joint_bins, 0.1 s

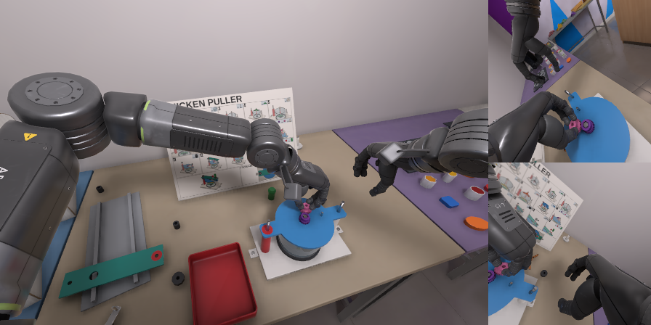R joints 130 66 -123 125 -108 58 -125, 442 -253 194, 5 1 -100, 98 17 5, 42, tips 15 18 124, 24 75 125, 6 75 126, -10 40 66, -21 39 59. L joints 105 14 -107 99 94 -35 12, 412 -120 132, 2 -5 -100, -27 96 -5, 9, tips 16 -34 124, 24 -59 125, 6 -58 125, -10 -43 56, -22 -41 51. Torso joints 326. Base. Camera 86 5 546, 75 6 -66, 8 -100 0

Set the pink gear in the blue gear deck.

128 128 128 128 128 128 128 112 128 128 128 128 128 128 128 128 128 128 128 128 128 128 128 127 128 127 128 126 129 129 0 128 128 128 128 128 128 128 128 128 128 128 128 128 128 128 128 128 128 128
